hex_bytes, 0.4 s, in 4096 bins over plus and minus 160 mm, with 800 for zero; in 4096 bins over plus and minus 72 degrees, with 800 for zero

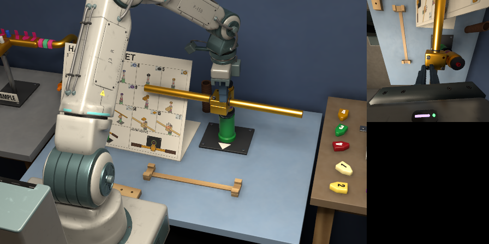R 58 856 1168, 0 100 0, 21 0 98, 9. Base. Camera 1860, -4 63 78, 100 6 0

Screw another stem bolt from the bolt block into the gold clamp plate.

7F97FE7FB804803D7BFFF800800800
